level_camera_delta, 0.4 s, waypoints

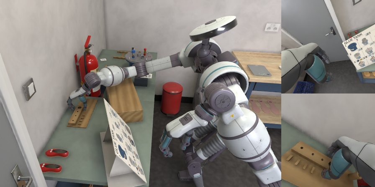R -409 963 1229, 0 100 0, -100 0 9, 66, tips 21 15 153, 30 101 154, 6 102 155. L 147 623 569, 0 100 0, 95 0 32, 40, tips 21 -27 153, 30 -88 155, 6 -88 154. Base. Camera 1006, 2 56 83, 100 -3 0

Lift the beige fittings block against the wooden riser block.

R500515500500499501499t500500500i500500500m500499500 L500499500500499499501t500501500i500500500 B500500500
